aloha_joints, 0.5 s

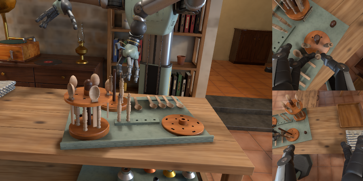R joints 102 79 -80 128 -74 0 -152, 522 -302 355, 52 25 -81, 42 -91 -1, 126, tips 0 -76 145, 23 103 129, 0 74 147, -23 103 129. L joints 107 21 -120 119 -55 -19 -112, 501 37 159, 36 -15 -92, -43 -90 -2, 10, tips 0 16 145, 23 -78 145, 0 -12 147, -23 -77 145. Torso joints 824. Base. Camera 1376 484 451, -86 -36 -35, -41 91 6
[1.863, 0.364, -2.087, 2.080, -0.958, -0.332, -1.954, 0.08, 0.000, 0.016, 0.145, 0.023, -0.078, 0.145, 0.000, -0.012, 0.147, -0.023, -0.077, 0.145, 1.781, 1.371, -1.391, 2.235, -1.285, 0.004, -2.659, 1.00, 0.000, -0.076, 0.145, 0.023, 0.103, 0.129, 0.000, 0.074, 0.147, -0.023, 0.103, 0.129, 0.824, 0.000, 0.000, 0.000]

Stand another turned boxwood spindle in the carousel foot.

[1.847, 0.366, -2.095, 2.066, -0.946, -0.343, -1.971, 0.00, 0.000, 0.007, 0.141, 0.023, -0.078, 0.145, 0.000, 0.002, 0.141, -0.023, -0.078, 0.145, 1.781, 1.371, -1.391, 2.235, -1.285, 0.004, -2.659, 1.00, 0.000, -0.075, 0.145, 0.023, 0.102, 0.129, 0.000, 0.074, 0.147, -0.023, 0.102, 0.129, 0.824, 0.000, 0.000, 0.000]
